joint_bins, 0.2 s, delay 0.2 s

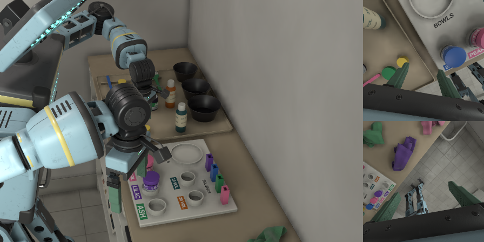R joints 9 120 26 102 -55 102 -132, 340 -439 441, 0 0 -100, -42 -91 0, 110. L joints 104 61 -106 125 82 -77 32, 366 270 112, 1 0 -100, -54 -84 0, 65. Torso joints 499. Base. Camera 369 -1248 1194, 7 81 -58, 100 -6 4

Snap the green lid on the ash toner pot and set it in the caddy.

128 128 128 128 128 128 128 255 127 152 130 121 130 126 85 150 128 128 128 128
